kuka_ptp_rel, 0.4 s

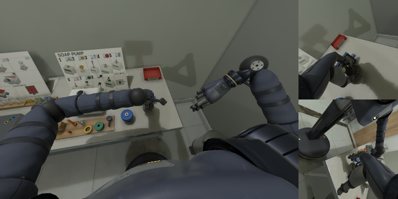R joints -17 58 35 125 111 -102 -91, 313 -340 1004, 31 14 -94, -41 91 0, 96, tips 15 -12 123, 24 105 124, 6 106 125, -10 40 66, -21 39 60. L joints 70 11 -92 109 35 -78 72, 439 -103 904, -1 0 -100, -87 48 0, 24, tips 15 -26 124, 24 -65 125, 6 -66 125, -10 -42 56, -22 -42 51. Torso joints 714. Base. Head -16 55. Camera 119 -19 1415, 55 -16 -82, -27 -96 0

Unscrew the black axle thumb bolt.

R: PTP_REL {A1 -0.12, A2 -0.15, A3 -0.08, A4 0.10, A5 -0.22, A6 0.07, A7 -0.09}
L: PTP_REL {A1 -3.23, A2 -14.24, A3 2.03, A4 -12.26, A5 -0.22, A6 -30.29, A7 37.48}
L: GRIP(8.8)
SET_torso({t1 1.5})
